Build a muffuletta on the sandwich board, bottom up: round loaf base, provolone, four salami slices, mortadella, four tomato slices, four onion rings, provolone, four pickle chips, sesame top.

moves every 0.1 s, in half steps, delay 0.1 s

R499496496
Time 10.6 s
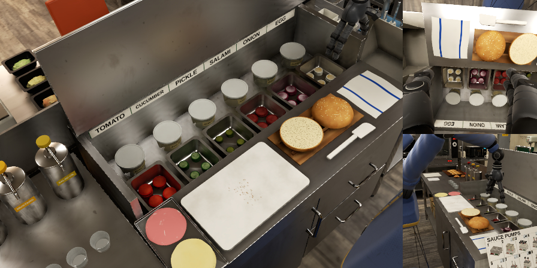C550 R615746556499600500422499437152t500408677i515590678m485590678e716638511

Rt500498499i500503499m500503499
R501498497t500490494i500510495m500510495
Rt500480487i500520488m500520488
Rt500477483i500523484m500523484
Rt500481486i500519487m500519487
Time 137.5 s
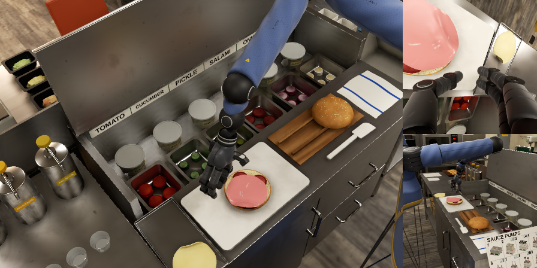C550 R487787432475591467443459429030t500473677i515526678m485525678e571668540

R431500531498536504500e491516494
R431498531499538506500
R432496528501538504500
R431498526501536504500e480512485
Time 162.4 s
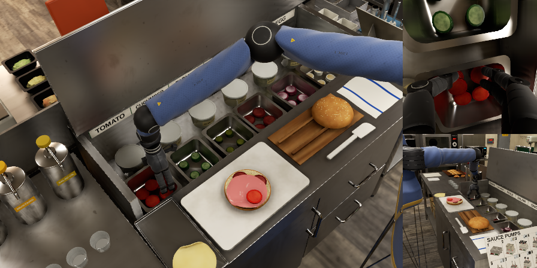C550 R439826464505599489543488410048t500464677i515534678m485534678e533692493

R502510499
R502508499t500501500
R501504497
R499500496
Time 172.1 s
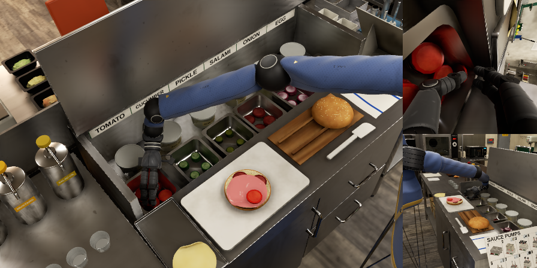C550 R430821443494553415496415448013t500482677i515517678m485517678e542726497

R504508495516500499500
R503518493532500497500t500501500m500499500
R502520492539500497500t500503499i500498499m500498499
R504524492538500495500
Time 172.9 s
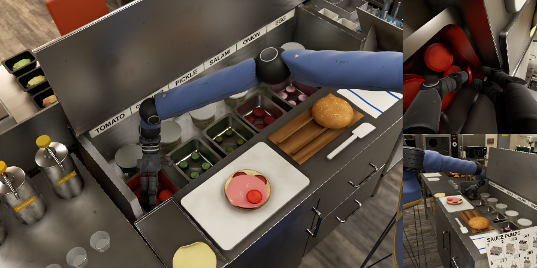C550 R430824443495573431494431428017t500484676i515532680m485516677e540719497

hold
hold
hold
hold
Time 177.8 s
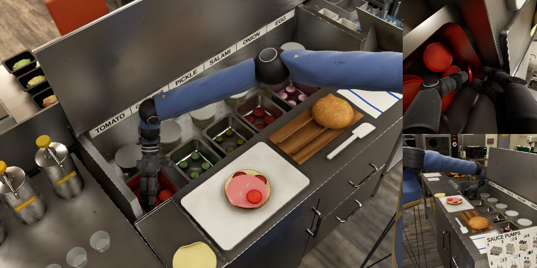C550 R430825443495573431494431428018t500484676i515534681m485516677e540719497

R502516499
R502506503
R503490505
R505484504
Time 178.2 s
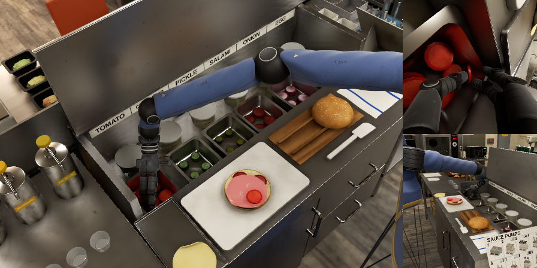C550 R429824444495573432494432427017t500484676i515532681m485516677e540719498

R506490501
hold
R503496498
Rt500502501i500497500m500498501
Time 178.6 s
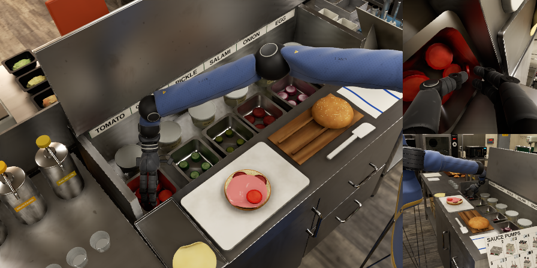C550 R430823444495575434494433426009t500484676i515516678m485516677e541717501

Rt500504501i500496501m500497501
Rt500504500i500496500m500496500
R503476501t500505500i500495500m500495500
R503438505498504501500t500504500i500494500m500495500
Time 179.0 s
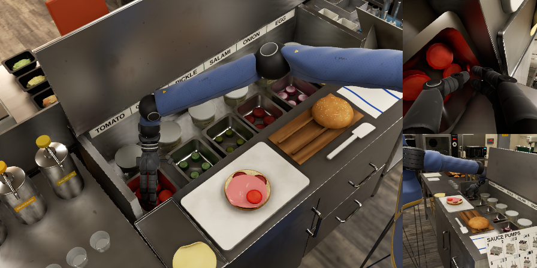C550 R430822444495575434494434426002t500488677i515512678m485512678e541717501

R503410508498506501500i500495500m500495500
R504404512497508499500t500503499i500498499m500498499
R504404509496508501500i500499499m500498499
R508406509496508501500
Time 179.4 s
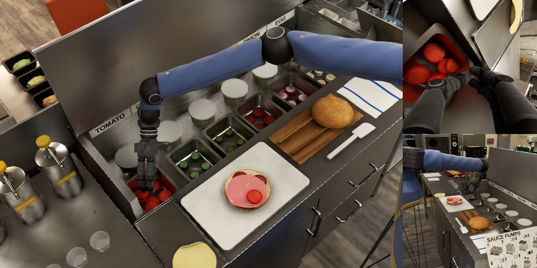C550 R430804447491574433490433427000t500492676i515508678m485508678e546710511

R525412507496510501500i500499500
R549422505494512499500e566492574
R576440504493516500500t500502500e587512591
R594464498494518502500e605532592
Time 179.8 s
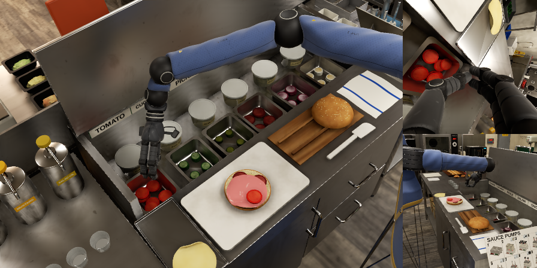C550 R437786449484572432484430430000t500492676i515508678m485507678e557706526

R605486493494518502500
R605496490494516502500t500501499
R605500490493516500500t500500499
R605502490493518500500m500499500
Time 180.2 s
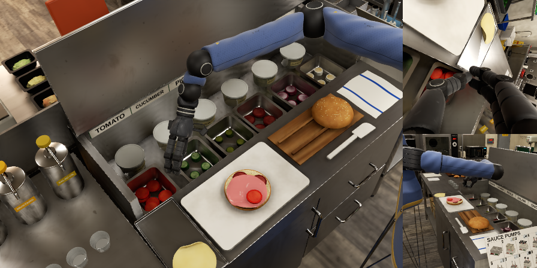C550 R459783449474569433476428435000t500493676i515508678m485508678e581714546

R606500492492518503500t500501500e614534552
R606500492493516505500e612524546
R608500491494516502500
R607500489494516502500
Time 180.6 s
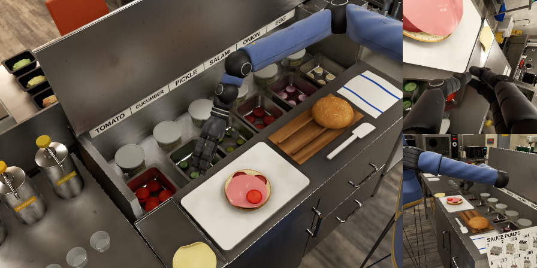C550 R482783449463566435468425442000t500493677i515507678m485507678e605720558

R604500492495516503500
R606500492495518503500
R606498492494518502500e615498525
R605500490494516502500e611492520
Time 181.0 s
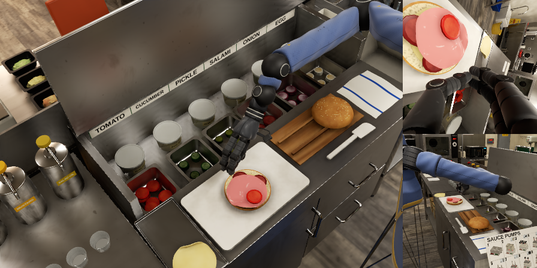C550 R505783448453563438462422449000t500493677i515507678m485507678e629724565

R601506491497516502500e607496514
R592514492497514502500e601498508
R566528493497510502500e577504503
R533542494e542512498
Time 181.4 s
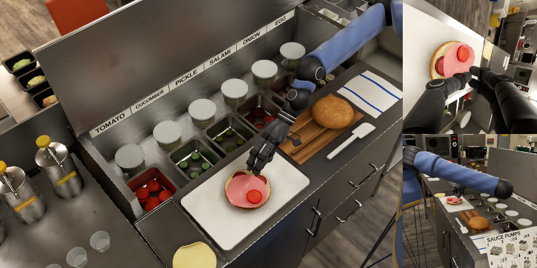C550 R525785448445561443458421456000t500493677i515507678m485507678e651723569

R509546496
R501536497500500500500
R501520497
R503506498
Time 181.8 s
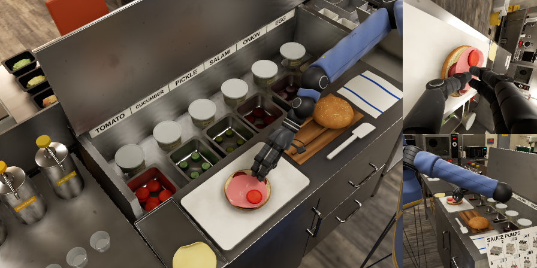C550 R527794447444560443458420457000t500493677i515507678m485507678e656726568

hold
hold
hold
hold
hold
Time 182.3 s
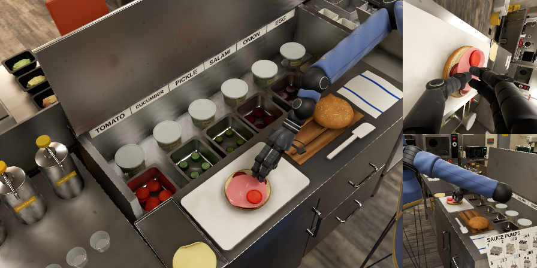C550 R527794448444560443458420457000t500493677i515507678m485507678e656727568

R498498497
hold
R499496498
hold
hold
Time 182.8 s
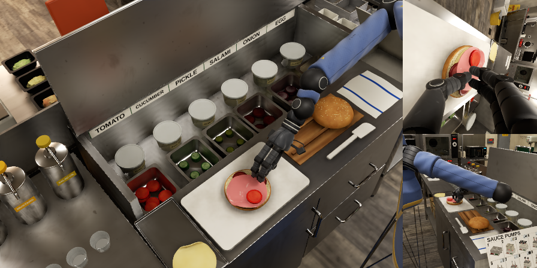C550 R527794447444560443458420457000t500493677i515507678m485507678e656727568

hold
hold
hold
hold
hold
hold
hold
hold
hold
hold
R501498497
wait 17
R501480497t500500499m500500499
R502462499t500498500i500501500m500501500
R506446501t500489500i500509500m500509500
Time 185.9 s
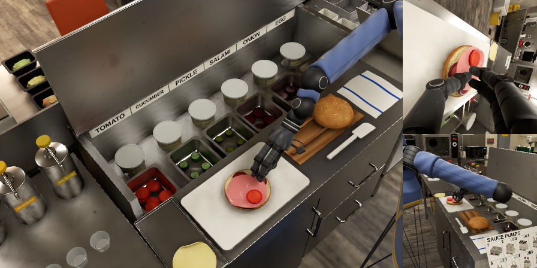C550 R527793448444560443458420457000t500493676i515507678m485507678e656726568

R499444503500502500500t500495500i500504500m500504500
R461464503502510496500t500489500i500511500m500511500
R417494504507520493500t500496500i500504500m500504500e415510493
R393508504509526492500t500489500i500511500m500511500e390516486
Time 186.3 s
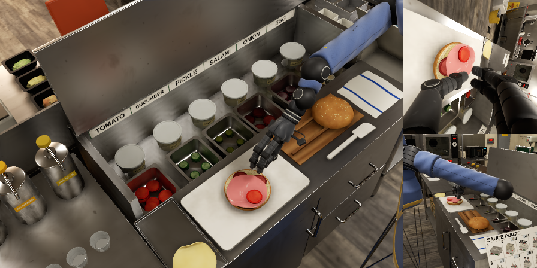C550 R524783449443561445456421458007t500484676i515514678m485514678e653723569

R390508506508526490500t500496500i500504500m500504500
R395504507508526490500t500493500i500508500m500508500
R397500506509528489500
R394498505508528490500e380494467
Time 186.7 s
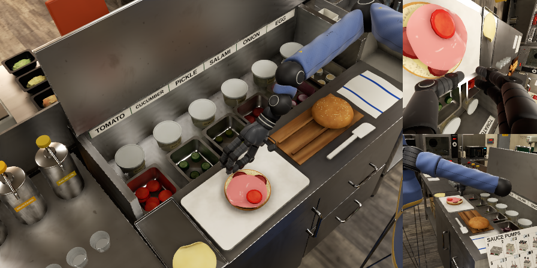C550 R501785450439568459443426464024t500476677i515522678m485522678e629726564

R391498505508528490500
R392500506508528490500
R394500505506528488500
R395504507506528488500e388486446
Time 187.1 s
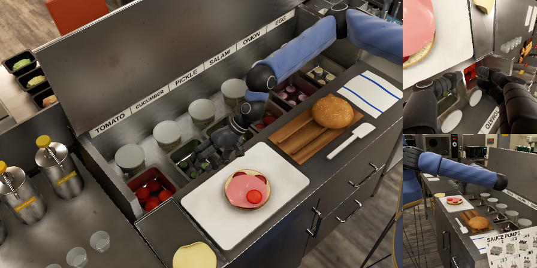C550 R477786452438574475431433473031t500473677i515526678m485526678e603725556

R394512505505528489500e390484440
R397522506505526489500
R399532505505526489500
R403542504503526491500
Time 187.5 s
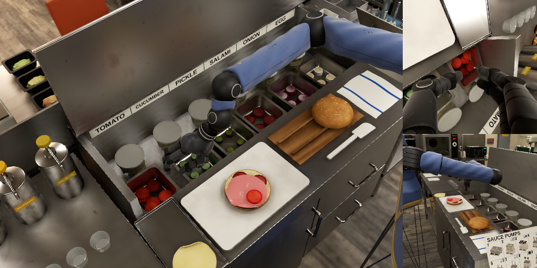C550 R454789453441580489421440486031t500473677i515526678m485526678e580722543

R409548505503524491500
R416550505503522491500e431510431
R425548504502520492500e435508431
R441538502501516494500e451508444
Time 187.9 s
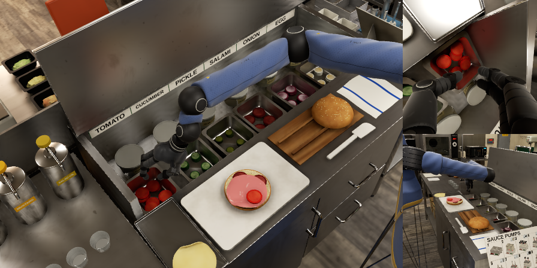C550 R434799455447585499415447500031t500473677i515526678m485526678e562724527

R460524501501510497500e467506460
R481510501502506499500
hold
hold
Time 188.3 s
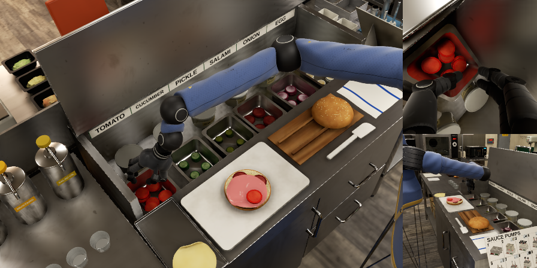C550 R424806455451587504413450507031t500473677i515526678m485526678e555725518

hold
hold
R501502497499494496500
R502506499499486491500t500501500i500498500m500498500
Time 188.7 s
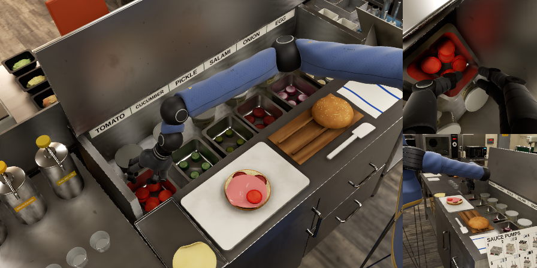C550 R424806455450587504414450507031t500473677i515526678m485526678e555725517

R503506501499480488500t500502500m500499500
R504506499501476484500i500498500m500498500
R506506498502476482500t500502500m500499500
R505506497502476482500i500499500
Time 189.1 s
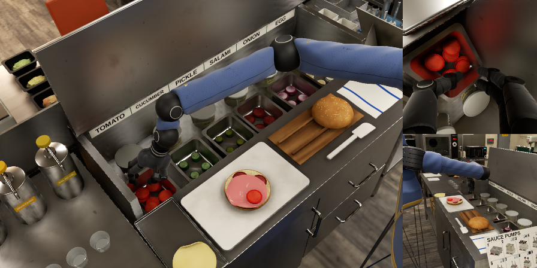C550 R425808456458591498410458495028t500474677i515525678m485525678e553723516

R506508498502474482500m500501500
R504506499504474481500t500502500i500498500m500499500
R503506498505476482500i500497500m500498500
R504506495505476482500i500499500m500499500
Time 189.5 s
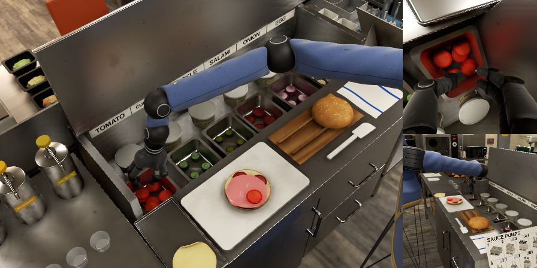C550 R426810456471596493407471476026t500476676i515523678m485525678e547719510

R505508497507474483500t500502500i500499500m500499500
R505506497507474483500t500503500i500497500m500496500e456470440
R507506495507476483500t500502500e457464438
R505506497509476484500t500502500i500497500e456460433
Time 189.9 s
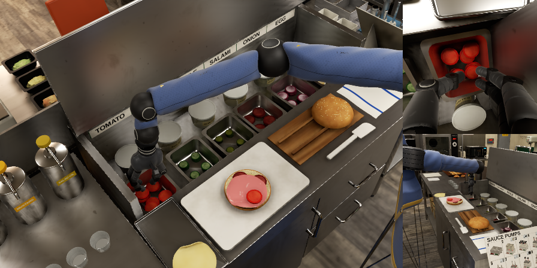C550 R427813455485599493411484457021t500478676i515521678m485523678e540713500

R506510498510476486500i500499500m500501500e457462430
R506514498510476486500t500502500i500499500m500501500e460468425
R510528500508482490500t500501500e468482440
R512540504505490494500t500501500i500499500m500499500e480490458
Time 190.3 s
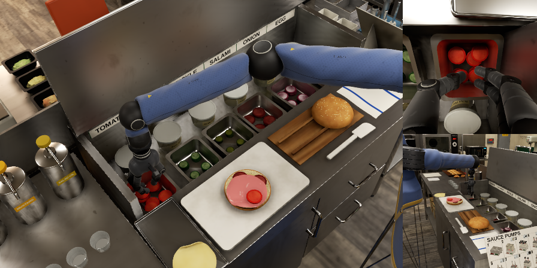C550 R428816455497600497420496441017t500480676i515519678m485521678e532705488

R518540512t500499500m500498500e494500485
R522528514t500502500i500499500m500499500e506508508
R526516516e508510519
R525504515t500499500m500498500
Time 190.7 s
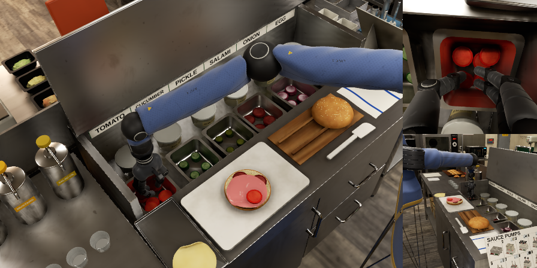C550 R431824458500600500422500437015t500481676i515518678m485520678e532703486

R522496511t500498500
R520496511i500501500
R520498511
R520498511
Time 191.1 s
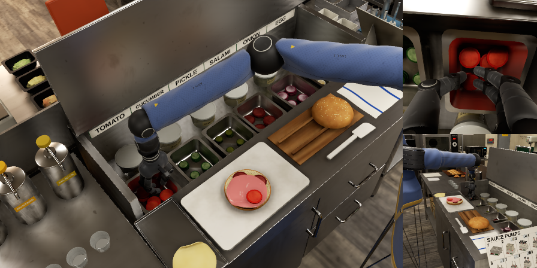C550 R436825461500600500422500437014t500482676i515518678m485518677e534703493

R521498512t500498501
R520498511
R513498508
Rt500498501
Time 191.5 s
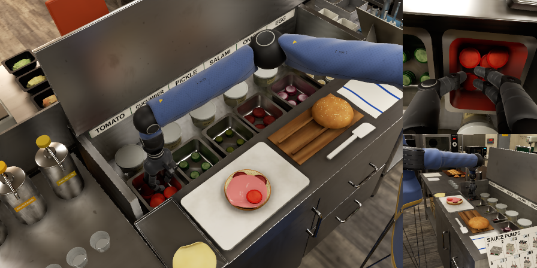C550 R440825464500600500422500437014t500481676i515518678m485518677e537703498

Rm500500501
hold
hold
hold
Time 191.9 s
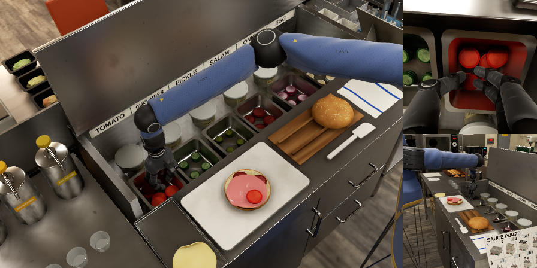C550 R440825465500600500422500437015t500480677i515518678m485518678e537703499

R497496492
R492492488
R487484485e480486470
R484472484t500501499e478470469
R483460483e480468470
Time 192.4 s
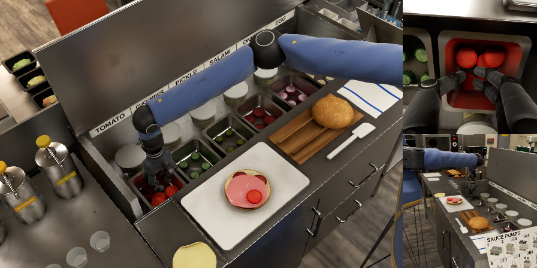C550 R438824463500600500422500437016t500480677i515518678m485518678e536701496

R484456484t500500499m500501499e488480476
R490466492496510505500m500501500e499492503
R495480496494518509500t500498500i500501500m500502500e515506526
R498488501492522513500m500501500e521512541
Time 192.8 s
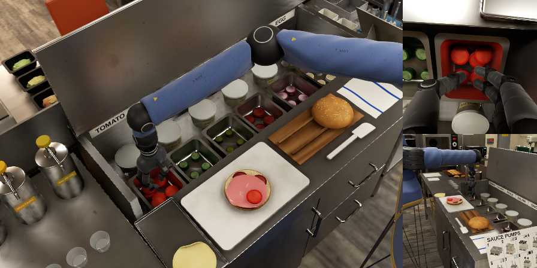C550 R435816460498600499420498439016t500480676i515518678m485518678e535695495

R498490497492522513500i500502500m500502500e527518542
R497486499493522515500m500501500e525516543
R498488497493522515500t500498500i500502500m500502500
R498486497493520515500
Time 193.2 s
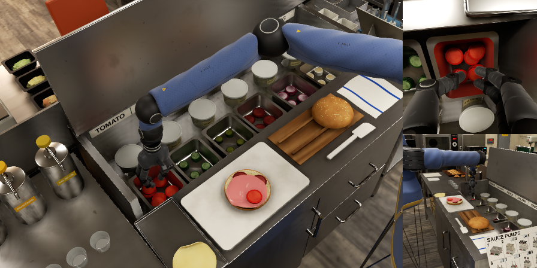C550 R434814460489599494412487454019t500479676i515520678m485520678e540697505

R498490497495520513500t500498500i500502500m500502500
R499488498495522513500
R498488497496522515500t500499500i500502500m500502500
R497488499496522515500t500499500
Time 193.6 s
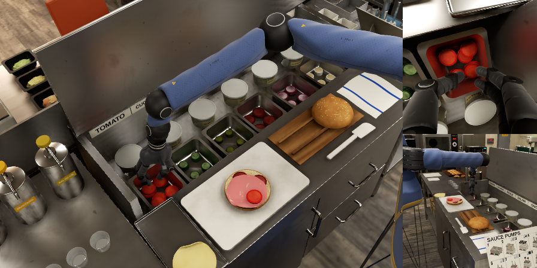C550 R433812460478597493408477469023t500476676i515522678m485522678e546699514

R498488497496522515500t500498500i500502500m500502500
R498488497499522516500
R497488495499520516500t500498500i500502500m500502500
R498490497499520516500e516512516
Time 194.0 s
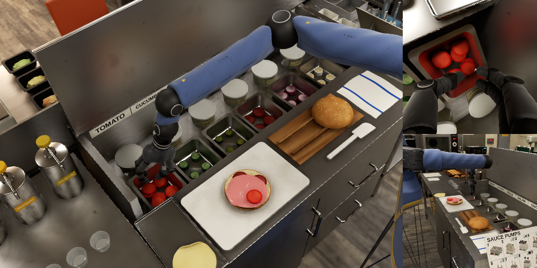C550 R431809460466594495407466486027t500475676i515524678m485524678e551702520

R498488497499522516500t500498500i500502500m500502500e514512513
R497488495500522514500m500501500e506510505
R498490497500520514500
R498490497501516512500
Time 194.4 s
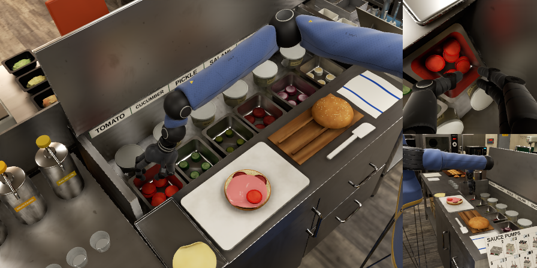C550 R430807460456590500410456501031t500473676i515526678m485526678e554703523

R499492498501512509500
hold
R502496496501502502500
R501496497
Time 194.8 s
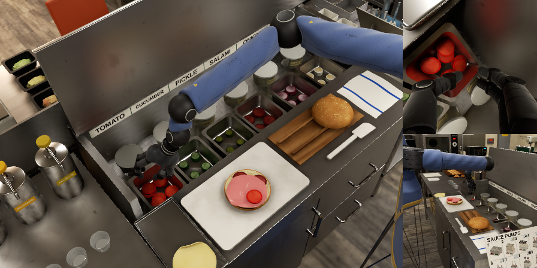C550 R430806460450587505414450509031t500472676i515526678m485526678e555705524

hold
hold
hold
R502506499500500493500m500501500
R502514499498500487500
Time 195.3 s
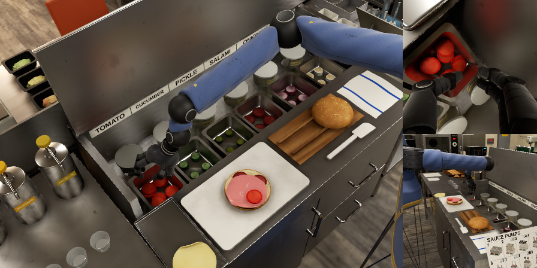C550 R430806460450586505414450509031t500472676i515526678m485526678e555705524

R502522499497500482500
R500528500498500480500
R500530500498500477500
R501530502498500477500
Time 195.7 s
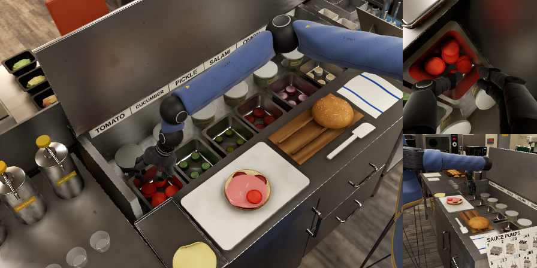C550 R430811461461592504408461510032t500472676i515526678m485527678e550706518

R501528502498500477500
R501528502497500475500t500499500i500501500
R501530502497502475500
R501532502500502478500
